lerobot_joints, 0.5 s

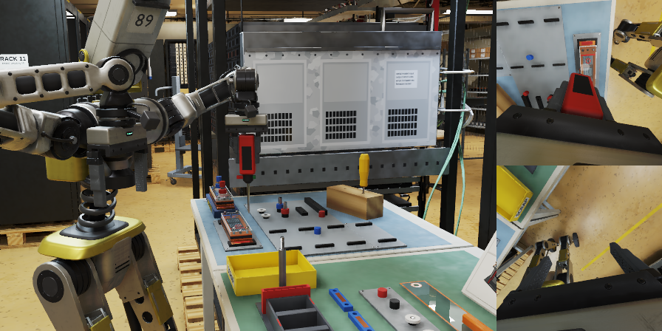R joints -9 105 32 134 -63 95 -129, 274 -296 230, 0 0 -100, 0 -100 0, 110. L joints 127 58 -108 130 -66 89 -5, 317 201 214, 0 -1 -100, -96 -28 0, 42. Torso joints 432. Base. Camera 811 -1001 424, -37 91 -17, 93 38 -2
{"right_j1.pos": -8.7, "right_j2.pos": 104.7, "right_j3.pos": 32.2, "right_j4.pos": 134.4, "right_j5.pos": -63.4, "right_j6.pos": 95.5, "right_j7.pos": -128.9, "right_grip.pos": 100, "left_j1.pos": 127.0, "left_j2.pos": 57.7, "left_j3.pos": -107.7, "left_j4.pos": 129.6, "left_j5.pos": -66.3, "left_j6.pos": 88.6, "left_j7.pos": -5.1, "left_grip.pos": 38, "t1.pos": 432.1, "forward.pos": 0.0, "left.pos": 0.0, "turn_left.pos": 0.0}

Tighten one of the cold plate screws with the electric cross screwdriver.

{"right_j1.pos": -8.6, "right_j2.pos": 104.5, "right_j3.pos": 32.2, "right_j4.pos": 134.5, "right_j5.pos": -63.5, "right_j6.pos": 95.7, "right_j7.pos": -128.9, "right_grip.pos": 100, "left_j1.pos": 127.1, "left_j2.pos": 57.7, "left_j3.pos": -107.5, "left_j4.pos": 129.6, "left_j5.pos": -66.2, "left_j6.pos": 88.7, "left_j7.pos": -5.1, "left_grip.pos": 29, "t1.pos": 432.2, "forward.pos": 0.0, "left.pos": 0.0, "turn_left.pos": 14.1}
